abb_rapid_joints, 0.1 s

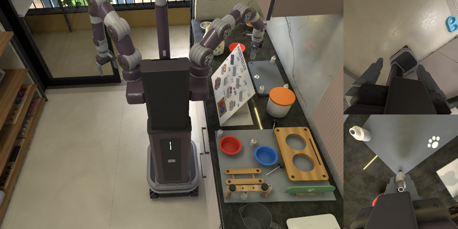R joints 52 55 14 66 0 45 68, 377 -587 89, 0 0 -100, -87 50 -1, 27. L joints 45 16 20 133 0 11 -5, 239 368 143, 0 0 -100, 64 -77 0, 94. Torso joints 790. Base. Camera -1088 -27 1260, 64 1 -77, -4 -100 -4
T_ROB_R: MoveAbsJ [51.5,54.9,13.8,66.2,0.1,44.7,68.2], vmax, fine, tool0;
T_ROB_R: g_MoveTo 26.8;
T_ROB_L: MoveAbsJ [45.2,15.9,19.5,132.8,-0.2,11.4,-5.5], vmax, fine, tool0;
T_ROB_L: g_MoveTo 94.0;
Set_torso [789.7];
Set_base [0.0,0.0,0.0];

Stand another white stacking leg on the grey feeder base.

T_ROB_R: MoveAbsJ [51.1,57.5,14.3,64.8,-0.2,42.9,68.9], vmax, fine, tool0;
T_ROB_R: g_MoveTo 0.0;
